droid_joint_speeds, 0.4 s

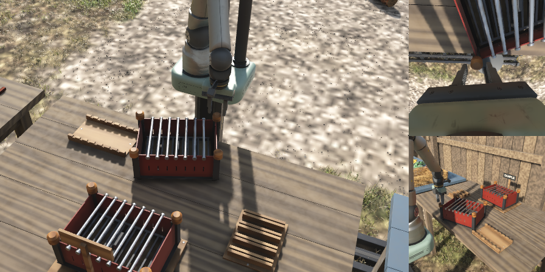R joints -45 10 -12 132 3 37 23, 334 195 166, 1 0 -100, 13 -99 0, 44. Torso joints 583. Base. Camera 1508 586 1189, -69 -26 -68, -38 93 3

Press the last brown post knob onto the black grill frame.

[0.11, -0.22, -0.06, -0.31, -0.08, 0.53, -0.11, 0.60, 0.000, 0.000, 0.000, 0.000]
